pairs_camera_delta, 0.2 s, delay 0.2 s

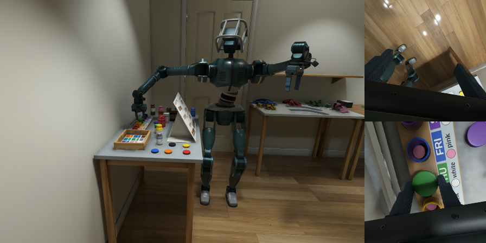R -336 -27 1621, -1 84 54, 100 3 -4, 43. L 602 -180 1099, -1 96 29, -76 18 -63, 110. Base. Camera 1299, 2 -96 -29

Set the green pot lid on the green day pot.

R: position x=-1 y=+6 z=+2 rotation rx=+0.0 ry=+0.0 rz=+0.1 grip=+15 | L: position x=+0 y=+0 z=+0 | base forward=+0 left=+0 turn_left=+0.0
